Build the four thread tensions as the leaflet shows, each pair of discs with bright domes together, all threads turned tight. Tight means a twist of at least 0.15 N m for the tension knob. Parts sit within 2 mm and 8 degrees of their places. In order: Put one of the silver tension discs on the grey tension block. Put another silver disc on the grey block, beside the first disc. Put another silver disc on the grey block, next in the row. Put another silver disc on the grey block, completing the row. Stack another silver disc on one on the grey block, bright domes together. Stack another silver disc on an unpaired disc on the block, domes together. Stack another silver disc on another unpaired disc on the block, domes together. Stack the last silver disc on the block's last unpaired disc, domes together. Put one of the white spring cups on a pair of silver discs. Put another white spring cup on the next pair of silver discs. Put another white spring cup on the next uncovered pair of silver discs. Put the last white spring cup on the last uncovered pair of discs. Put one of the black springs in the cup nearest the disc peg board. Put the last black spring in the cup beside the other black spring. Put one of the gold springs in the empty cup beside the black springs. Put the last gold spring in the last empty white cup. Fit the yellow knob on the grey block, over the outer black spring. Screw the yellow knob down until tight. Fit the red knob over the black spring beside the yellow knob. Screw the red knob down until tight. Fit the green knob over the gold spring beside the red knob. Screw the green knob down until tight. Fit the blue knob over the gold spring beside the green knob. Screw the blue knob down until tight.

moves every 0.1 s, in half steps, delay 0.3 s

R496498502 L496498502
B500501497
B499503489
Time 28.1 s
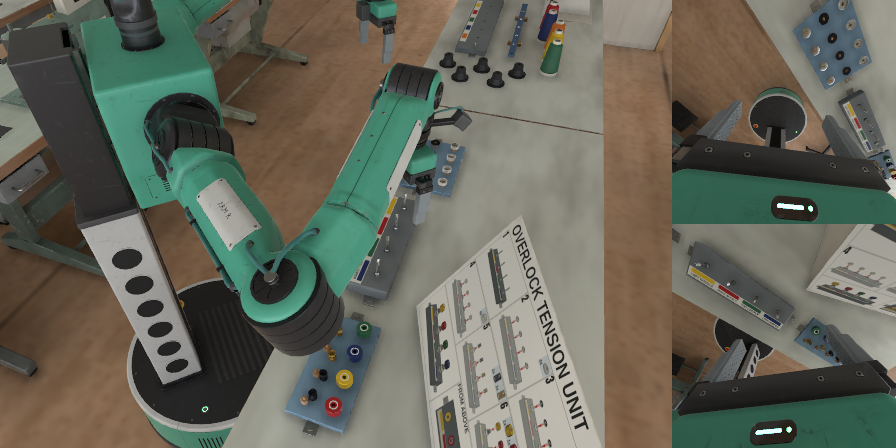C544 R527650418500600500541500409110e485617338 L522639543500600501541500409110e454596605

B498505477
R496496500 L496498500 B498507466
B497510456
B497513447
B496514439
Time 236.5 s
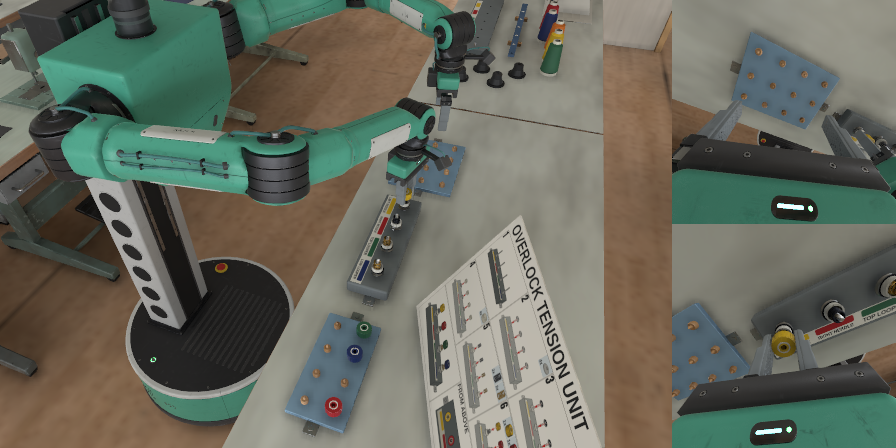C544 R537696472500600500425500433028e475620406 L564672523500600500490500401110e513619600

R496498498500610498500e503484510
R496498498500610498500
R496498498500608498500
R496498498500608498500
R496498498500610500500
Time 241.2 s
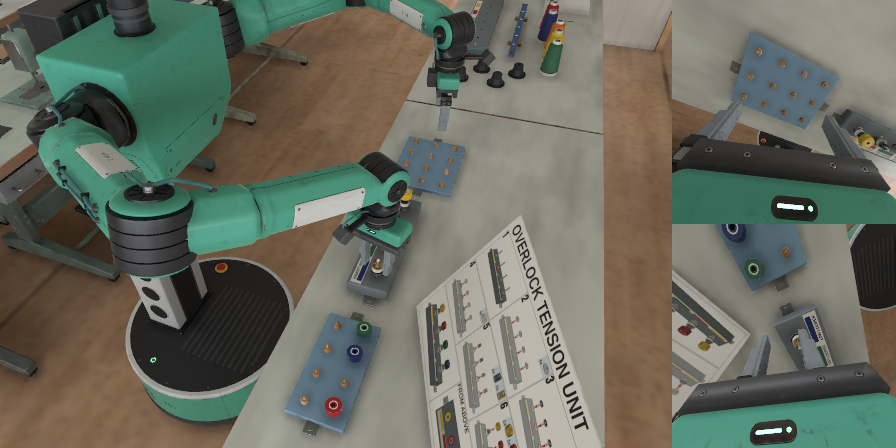C544 R515686405500600500412500547039e436609355 L564672522500600500490500401110e513618600

R465514399498434500500
R463514401498432500500
R463514403500432502500e450514476
R463514401500432502500e455510481
R467514405500432500500
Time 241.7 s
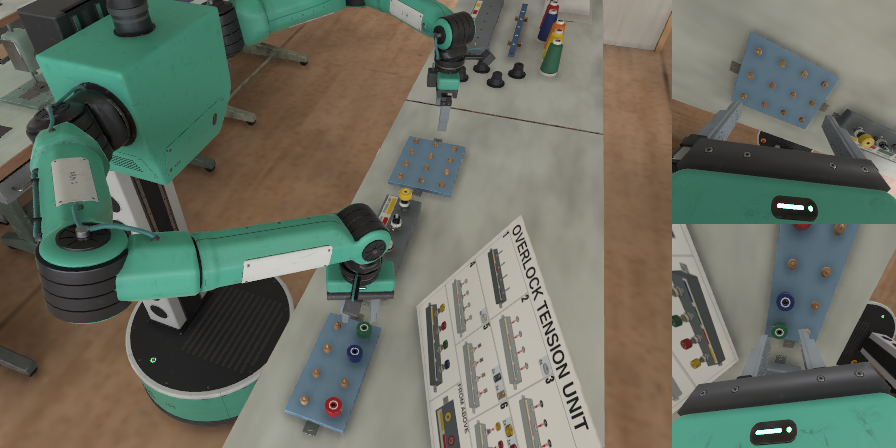C544 R506690378500600500401500485039e419614345 L564672522500600500490500401110e513618600

R468514415500434500500
R475518434498440500500
R485522461498454500500
R493520483500470500500
R496508496
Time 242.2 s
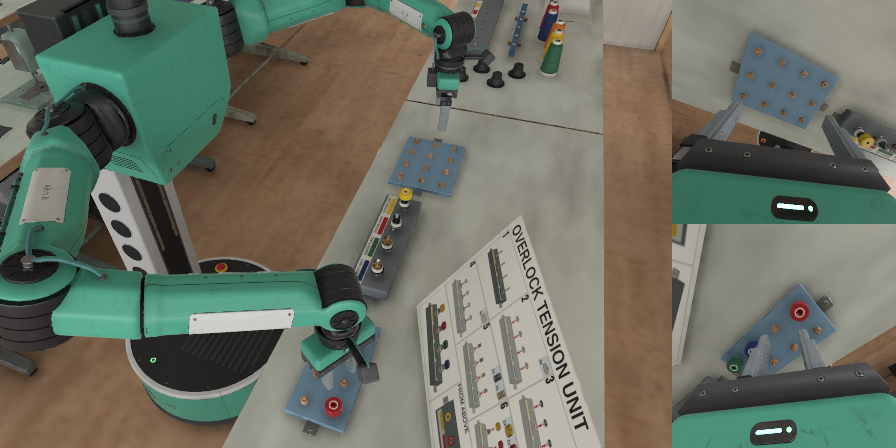C544 R498694353500600500428500430039e407618340 L564672522500600500490500401110e513618600

hold
hold
hold
hold
R498500502
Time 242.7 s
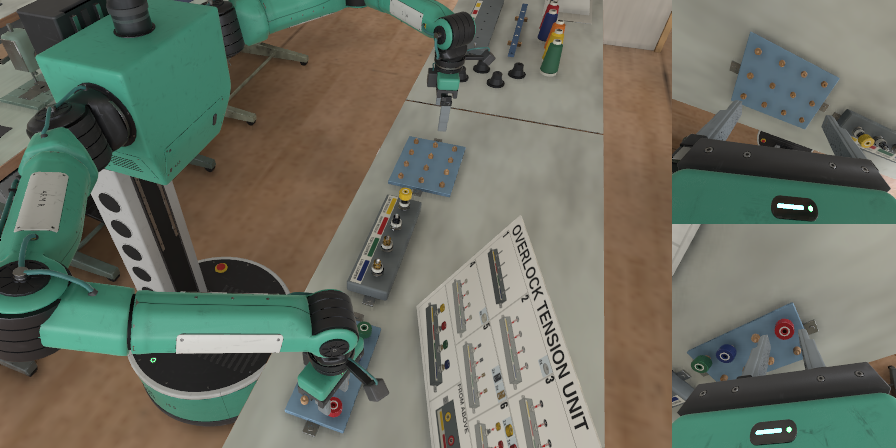C544 R496698350500600500442500418039e406619339 L564672522500600500490500401110e513618600

R498500504
hold
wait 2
R500514498
R500528496
R498532498
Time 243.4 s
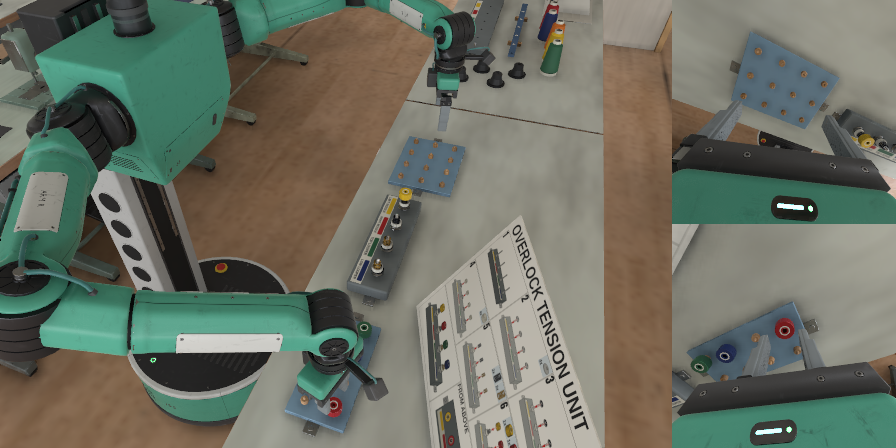C544 R496698350500600500442500419039e406619339 L564672522500600500490500401110e513618600

R498528500
R498526502
R498522502
R498512502
hold
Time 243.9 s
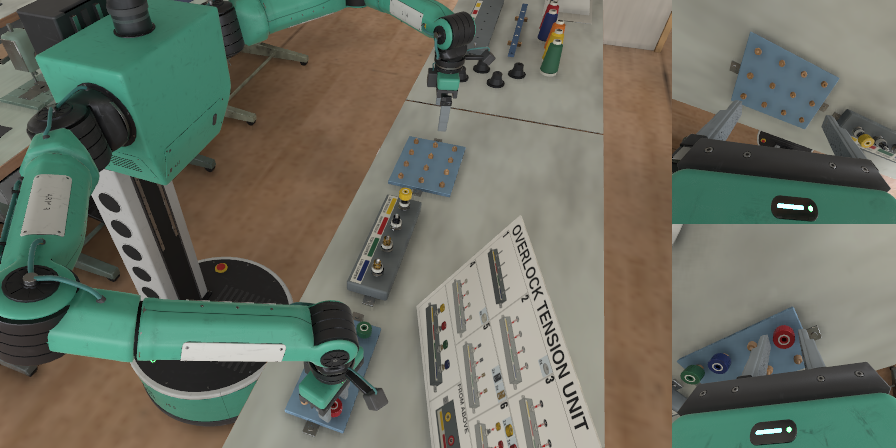C544 R497705349500600500442500419039e408623340 L564672522500600500490500401110e513618600

hold
R498498502498500500495
hold
hold
R500498500500500500495
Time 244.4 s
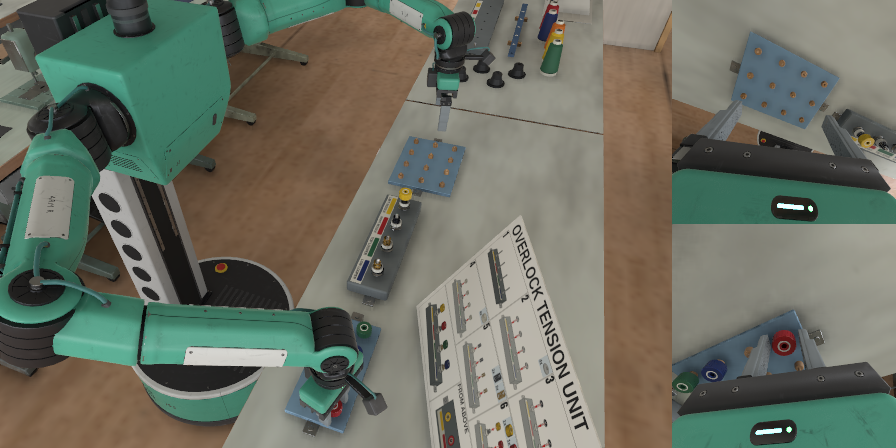C544 R497708349500600500442500419038e408624340 L564672522500600500490500401110e513618600

hold
R498498502500500500495
hold
hold
hold
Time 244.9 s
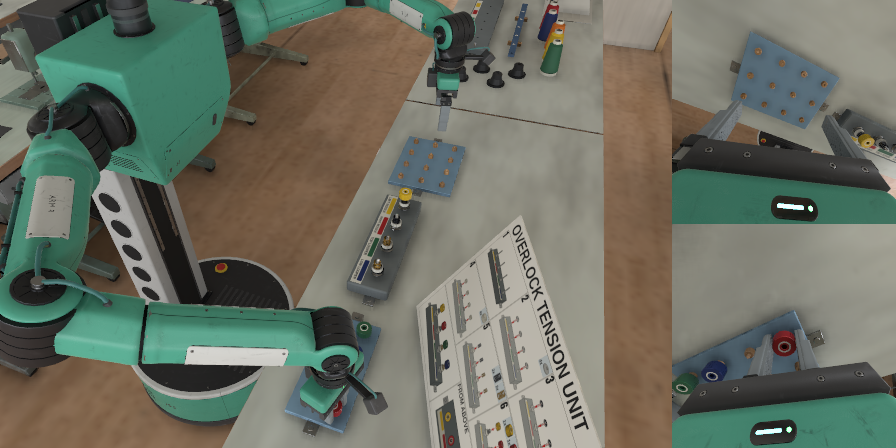C544 R497708349500600500442500419028e408624340 L564672522500600500490500401110e513618600

R498498500500500500495
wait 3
R500474502500494500500
R500446504500488500500e502474502
R503422516500482500500
R510412533500476500500
R518426559502474500500
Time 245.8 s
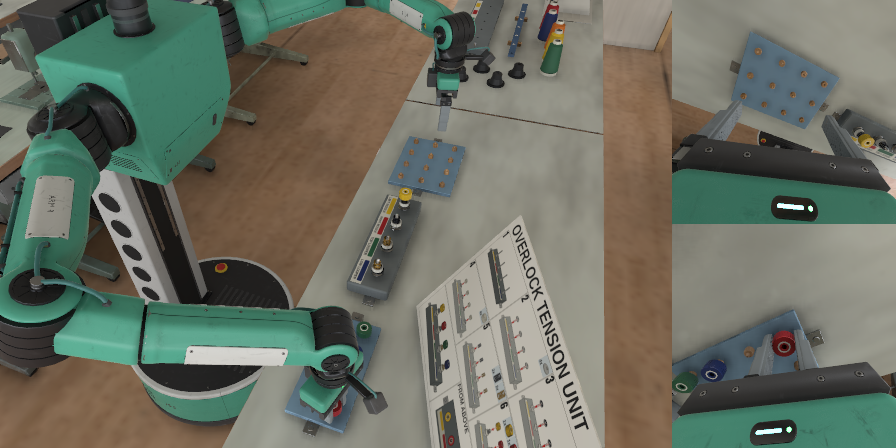C544 R497705349500600500444500417027e407621340 L564672522500600500490500401110e513619600

R526452582500474500500
R531476594500474502500
R533490601500476502500e562488525
R533498603500476500500e562490527
R533498601500474498500e566494531
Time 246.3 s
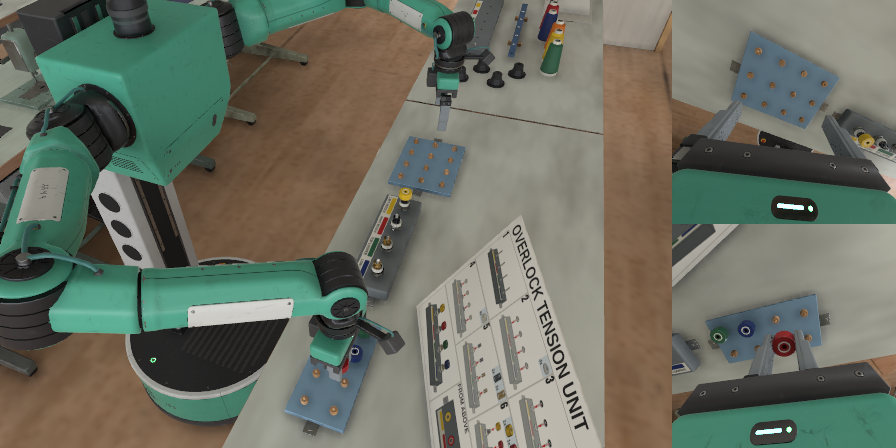C544 R501688364500600499464500407027e413615342 L564672522500600500490500401110e513619600

R531498600502474500500
R531498600502474500500
R531498600500474498500
R533498601500474498500
R531498600500474500500e569496551
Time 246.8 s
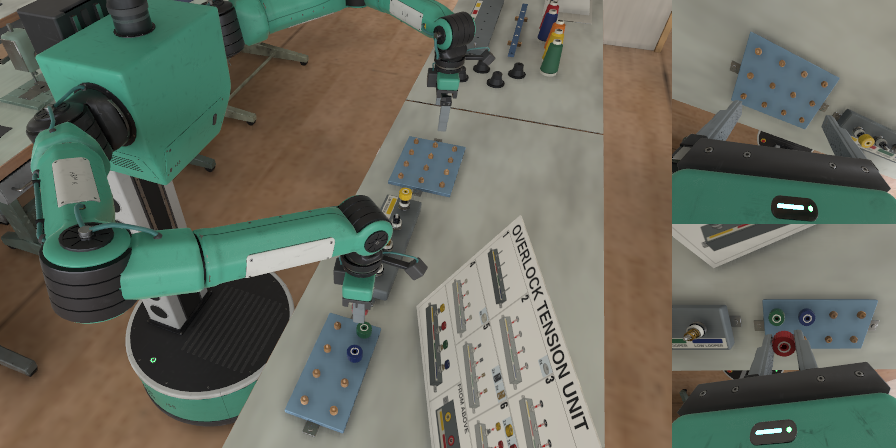C544 R510687391499600500487500401027e430613351 L564672522500600500490500401110e513618600

R531498600502474500500
R531498600502476500500
R531498598500476500500
R531498598500474498500
R531498598500474498500e559502570
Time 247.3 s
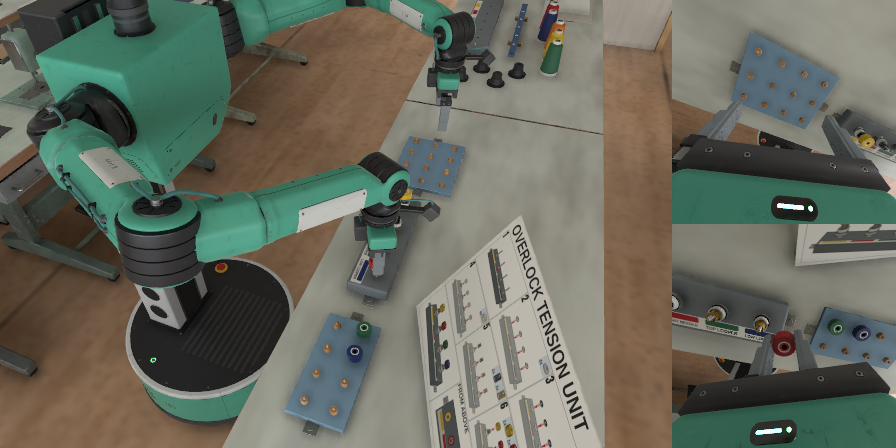C544 R519687418499600500512500401027e448613364 L564672522500600500490500401110e513618600

R529498596500474498500
R527498594500474500500
R522504580502474500500
R518508559502476500500
R510514533500480498500
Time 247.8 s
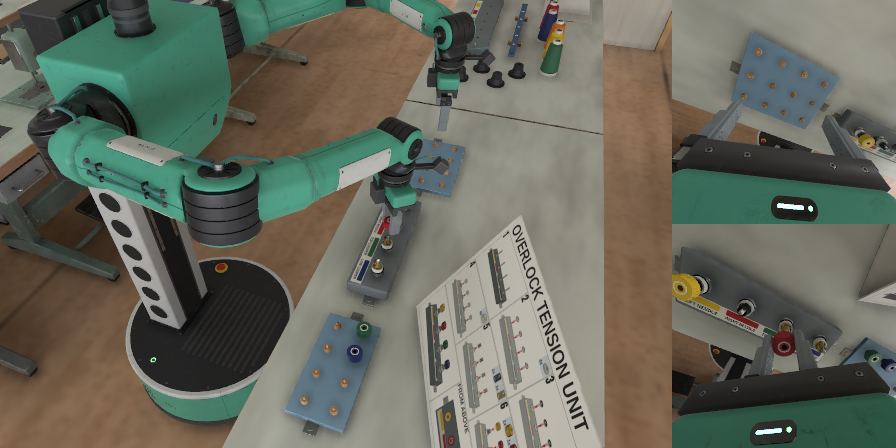C544 R528687445500600499535499406027e463614383 L564673523500600500490500401110e513619600

R501518512500486498500
R498514502
R498504498500498500500
hold
hold
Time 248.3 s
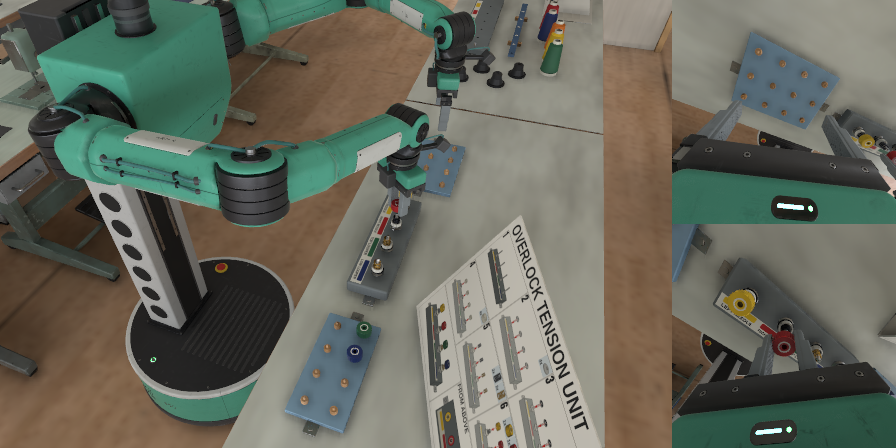C544 R531691456500600500552500414027e468617390 L564672522500600500490500401110e513619600

hold
hold
R496496496
hold
hold
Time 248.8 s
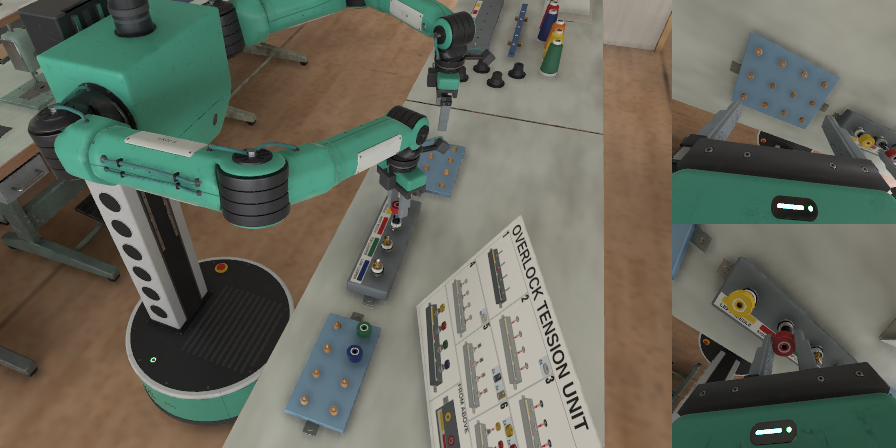C544 R531691456500600500552500415027e468617390 L564672522500600500490500401110e513619600

hold
R496502498
R496506496
R496508496
R496508498
R496508500
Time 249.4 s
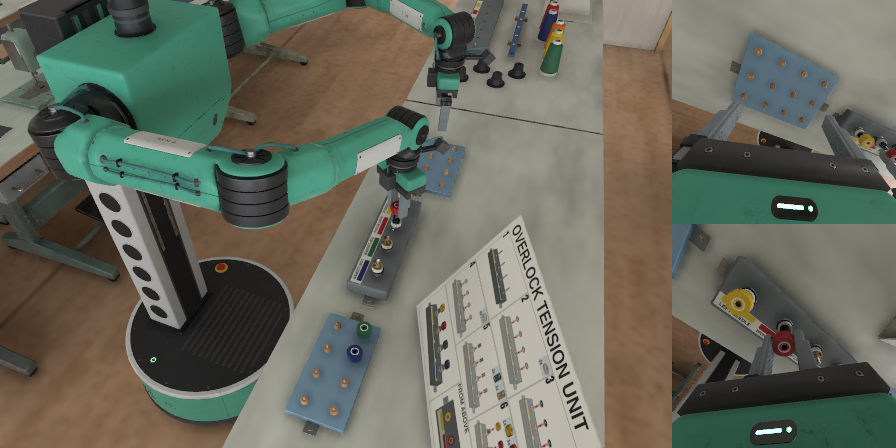C544 R531692456500600500552500415027e468618389 L564673522500600500490500401110e513619600

R498508500
R498508500
R496506500
hold
hold
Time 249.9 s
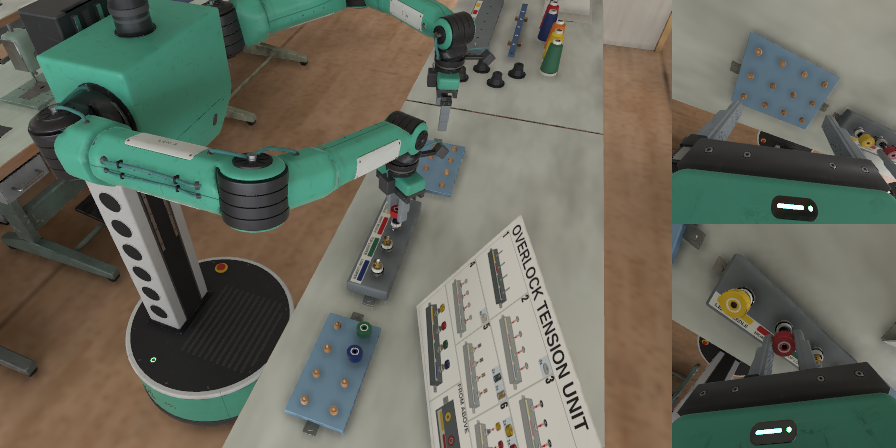C544 R531694455500600500552500415027e468619390 L564672522500600500490500401110e513619600

R496500498500546500500
R496500500500590500500e502492506
R496500500500608498500
R496500500500608498500
R496500500500610498500
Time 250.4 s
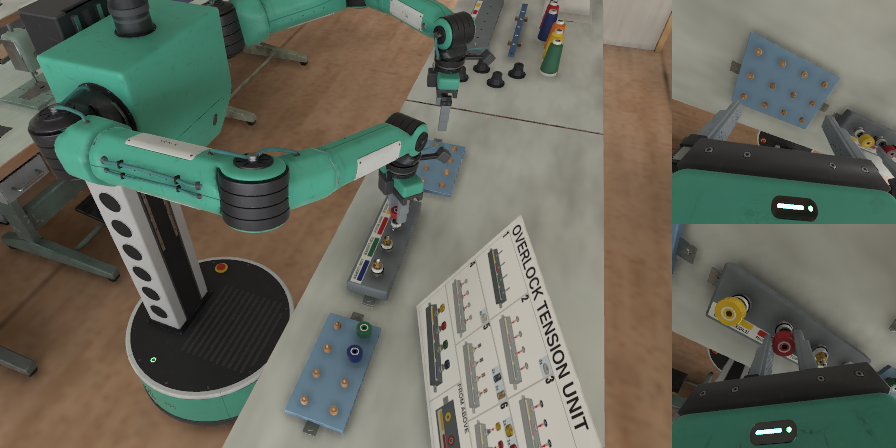C544 R531695455500600500521500402027e468618390 L564673522500600500490500401110e513619600

R496500500500610498500
R496500500500610498500e502488506
R496500500500610498500
R496500500500610498500
R496500502500608498500
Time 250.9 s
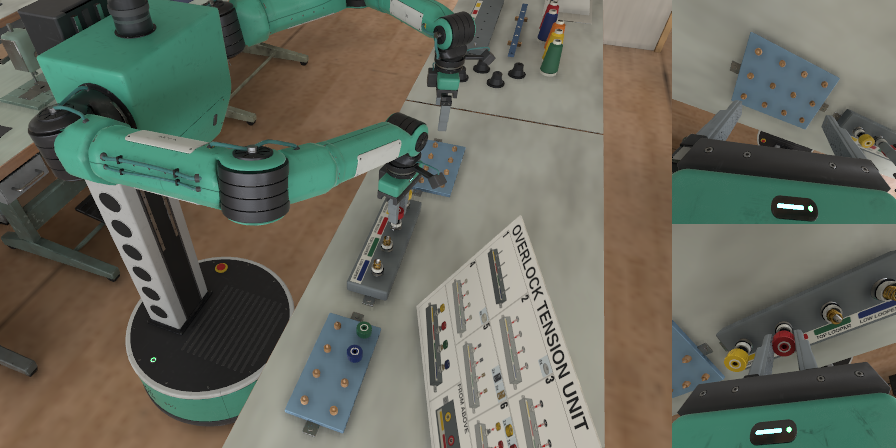C544 R531695455500600500428499431027e468615391 L564672522500600500490500401110e513619600

R496500502500608498500e503488510
R498500502500610498500
R498500502500610498500
R498500502500608498500e501484510
R498500502500608498500
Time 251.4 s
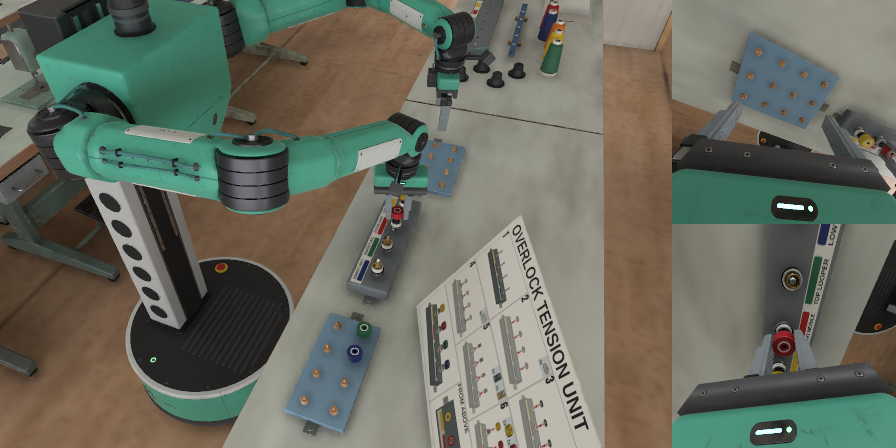C544 R531695455499600500403499526027e468612392 L564672522500600500490500401110e513618600

R498500502500610498500
R498500502500610498500
R498500502500608498500
R498500502498608498500e503482516
R500500500498610498500
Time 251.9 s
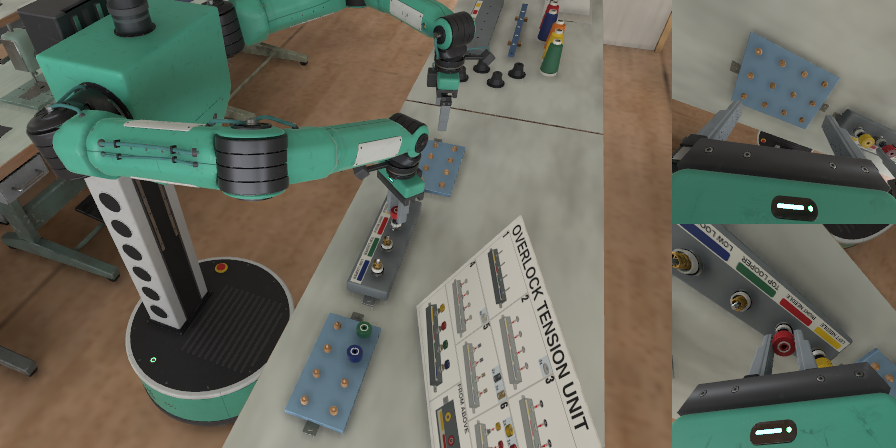C544 R531695455499600500472499596027e468607394 L564672522500600500490500401110e513618600

R500500500500610498500
R498500500500608498500e503476520
R498500500498608498500
R498500502500610498500
R498500502500610498500
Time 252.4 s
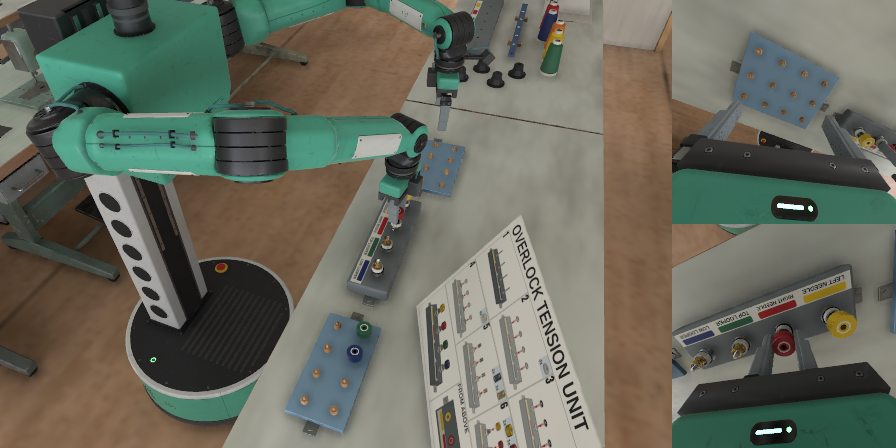C544 R531695455499600501567500574027e468601398 L564672522500600500490500401110e513618600

R498500502500608498500
R498500502500608498500
R498498502500602498510
R498498502500564498508
R498498500
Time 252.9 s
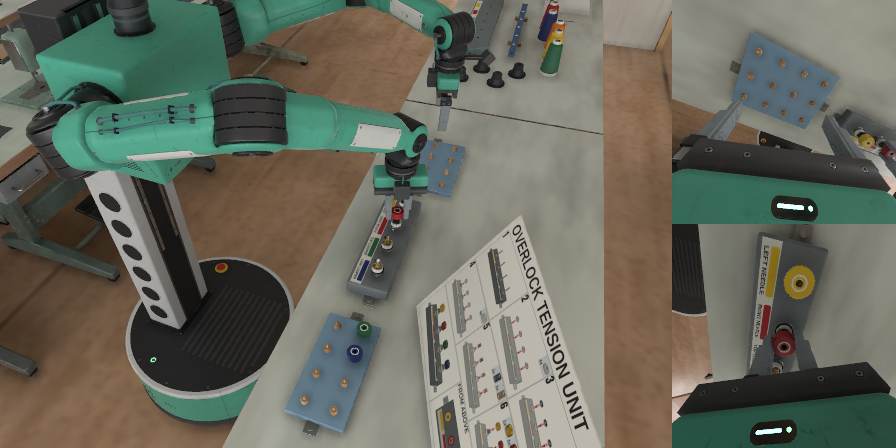C544 R531695455500600500598500482027e468594403 L564672522500600500490500401110e513618600

R498498496500504500500
hold
hold
R496498500
hold
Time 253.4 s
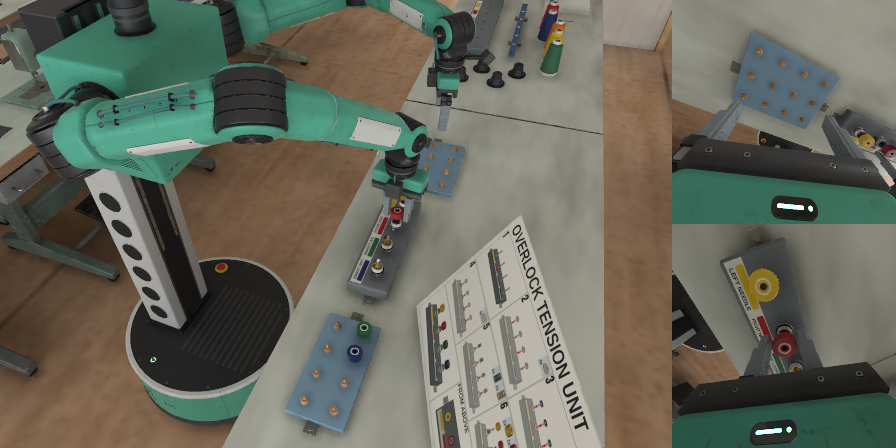C544 R531695455500600500589500454035e468592405 L564672522500600500490500401110e513618600

hold
R498498500500454500500
R498498500500410500500
R496500498500394500500
R496498498500392500500
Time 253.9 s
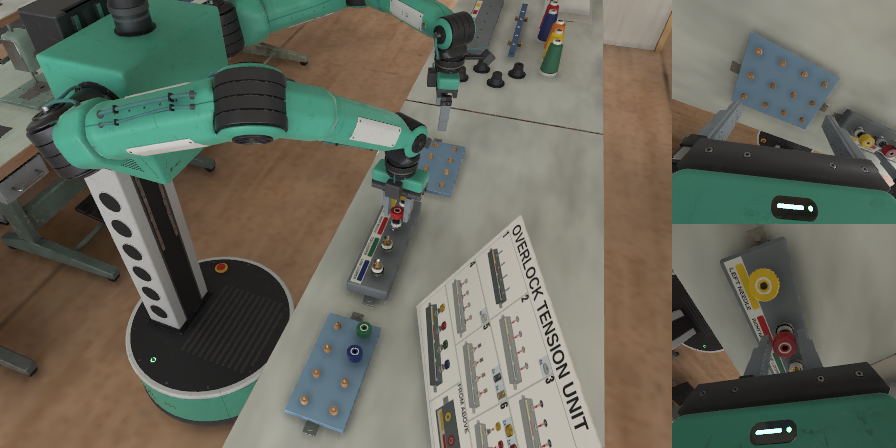C544 R531695455500600500594500466035e468593405 L564672523500600500490500401110e513618600

R498498498500390500500
R498498500500390500500e503526488
R496500500500392500500
R496498498500392500500
R496498498500392500500
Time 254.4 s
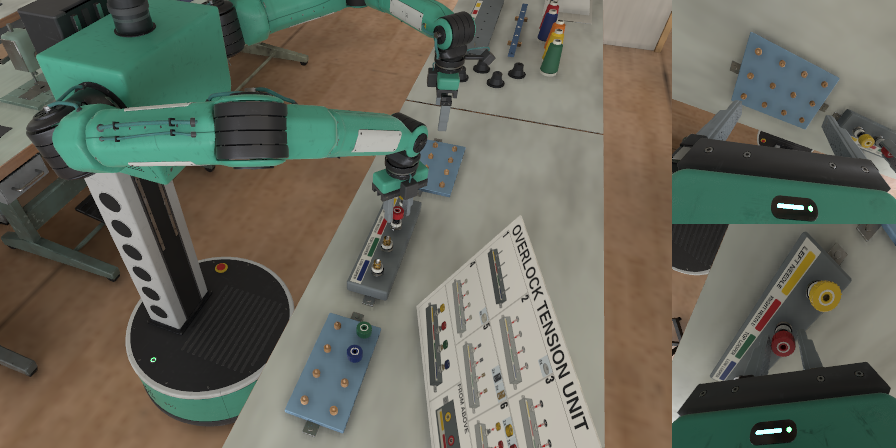C544 R531695455500600500578500562035e468600399 L564673522500600500490500401110e513618600

R498500498500392500500
R498500500500392500500
R498498500500392500500
R496498500500392500500
R496500498500392500500e502518496
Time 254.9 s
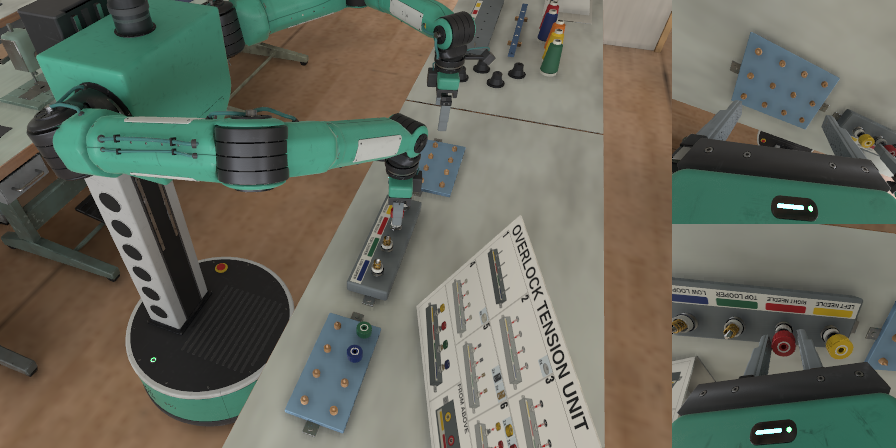C544 R531695455500600500488500599035e468607395 L564672522500600500490500401110e513618600

R498498498500392500500
R498498498500392500500
R496500500500392500500
R496498500500392500500
R496498500500392500500
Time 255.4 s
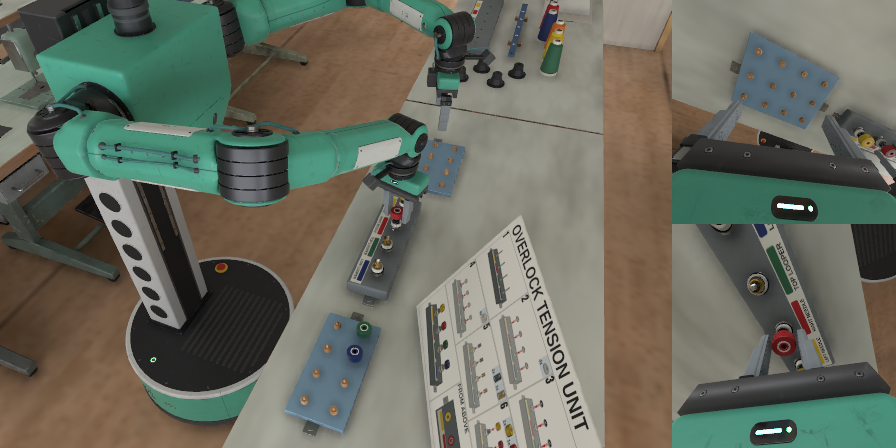C544 R531695455500600500410500543035e468611392 L564672522500600500490500401110e513618600

R498498500500390500500
R498498498500390500500e504514502
R498498498500392500500
R496498498500392500500
R496500500498392500500
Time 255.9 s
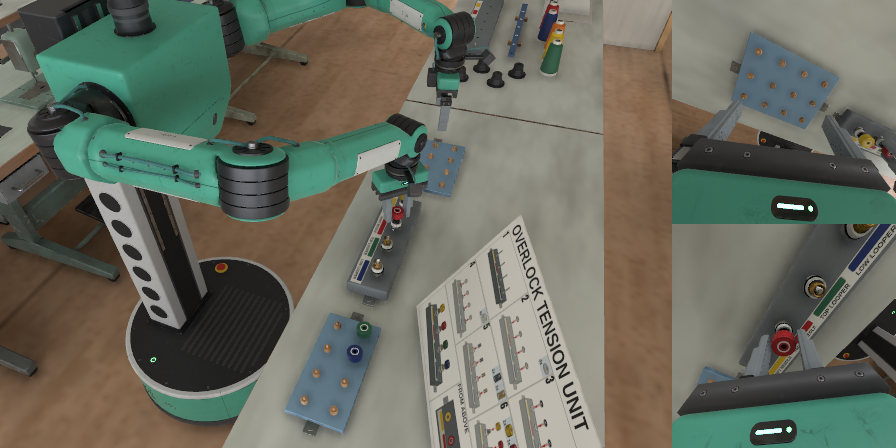C544 R531695455500600500416500445035e468615391 L564673522500600500490500401110e513618600

R498498500498392500500
R498498500500392502500
R498498498500392502500e502510502
R496500498500398500500
R496498500500436500500
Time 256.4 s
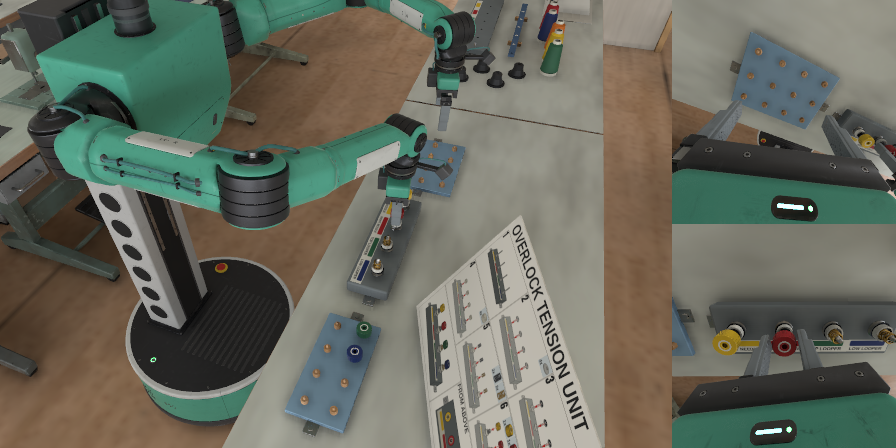C544 R531695455500600500502500400035e468619390 L564672522500600500490500401110e513618600

R496498500500478500500
hold
R498498498500500500495
hold
R496498500500500500495
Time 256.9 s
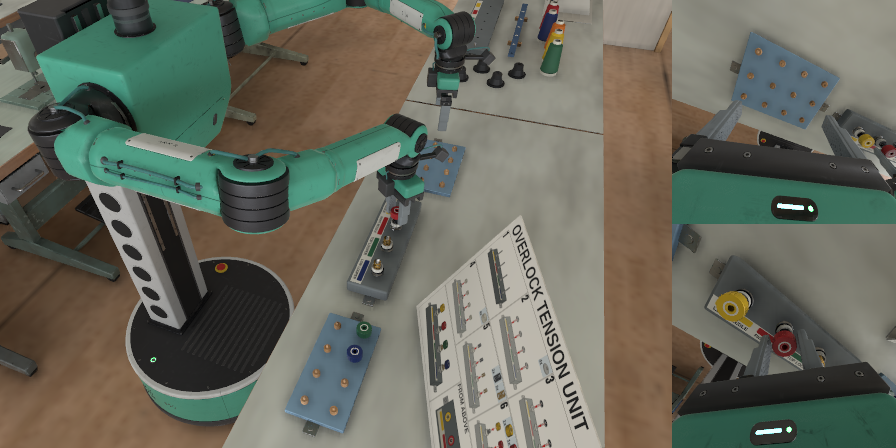C544 R531695455500600500549500413035e468620389 L564672522500600500490500401110e513619600

R496498500
R496498500500500500495
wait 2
R496498500500546500500
R496498500500590498500
R496498500500608498500e503488508
